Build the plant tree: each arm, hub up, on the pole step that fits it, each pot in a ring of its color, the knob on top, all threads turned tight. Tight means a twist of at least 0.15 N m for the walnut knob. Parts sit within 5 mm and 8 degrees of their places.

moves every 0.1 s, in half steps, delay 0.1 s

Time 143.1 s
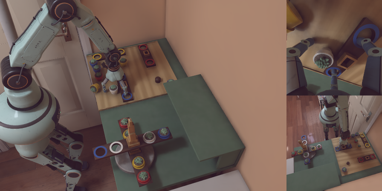C549 R451775503499600500596502527121t500435647i561535646m439535647e415635486

Rt500501500m499501500
Rt500499500i496498501m503499501
Rt500504501i489494502m511494502
Rt500510501i482490502m518490501
Rt500511501i481490502m519490501
Rm518492501
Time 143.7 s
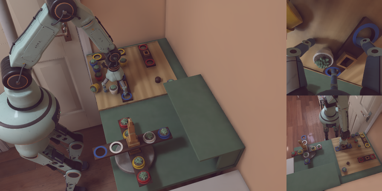C549 R451775503499600500596501527115t500439648i560532647m441532647e415635486

R503494502
R510488504
R510490504
R504496500
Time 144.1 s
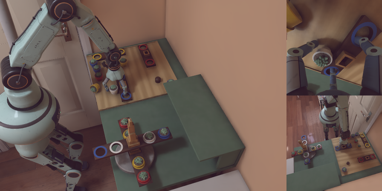C549 R452773503499600500596501527107t500446648i560528647m441527647e415635486

hold
hold
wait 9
R500480500
R502458497
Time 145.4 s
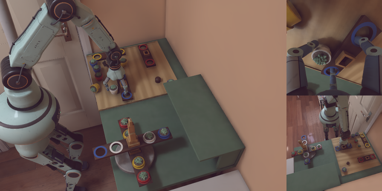C549 R453773503498600500596502527107t500446648i560528648m441527647e415635486

R507432485
R513414473
R520406458
R524408447
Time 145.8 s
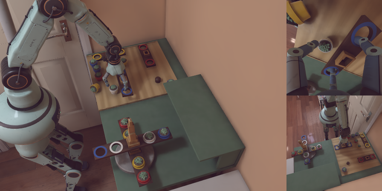C549 R454759500499600500596501527107t500446648i560528648m441527647e407627481

R527414439
R528416433
R529420428
R528424423498498499500
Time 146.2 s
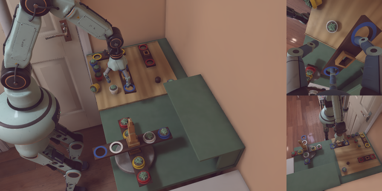C549 R461738485499600500596501527107t500446648i559528648m441527647e396618470

R526428417499498497500
R525432416
R522434412
R520438409498500499500
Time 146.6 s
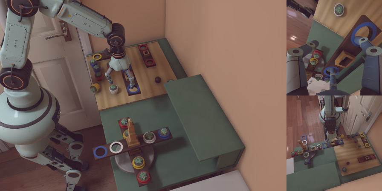C549 R466722468500600501596500528107t500446648i559528648m441527647e391615464

R518442405499500497500
R516446404
R511450400498498499500
R508456398498498499500
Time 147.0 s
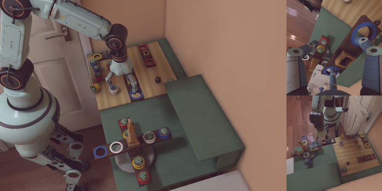C549 R470710447501600501596499528107t500446648i559528648m441527647e390615459

R506460397499500497500
R503462395499500497500
R498468395
R498472395498498499500
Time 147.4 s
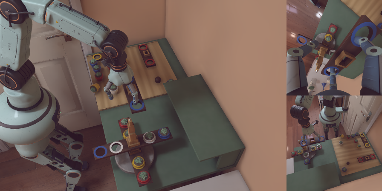C549 R471702427502600502596497529107t500446648i559528648m441527647e391615454

R497478396
R495482402498500499500
R495494426
R496502450
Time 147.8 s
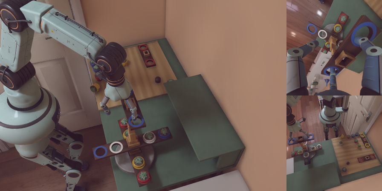C549 R470697405503600502595497530107t500446648i559528648m441527647e394618446

R498504477
hold
R500500500
hold
